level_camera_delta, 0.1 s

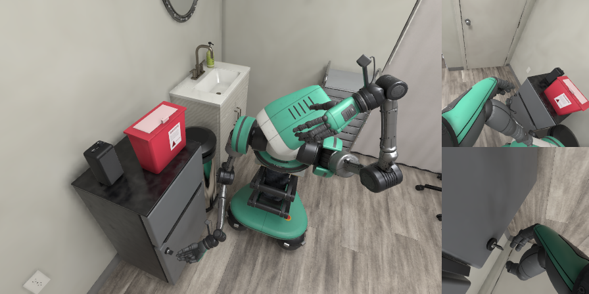R -203 1192 503, -89 -22 -40, -21 97 -7, 28, tips 15 25 124, 24 68 126, 6 69 126, -10 41 65, -22 39 58. L 260 414 584, -58 58 57, 57 -21 80, 96, tips 15 12 123, 21 -106 124, 4 -106 125, -13 -107 122, -28 -104 102. Camera 1680, 0 67 74, 100 0 0

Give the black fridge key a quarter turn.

R541490497514500494504t500499500i500501500m500501500r500500501l501500501 L500500500
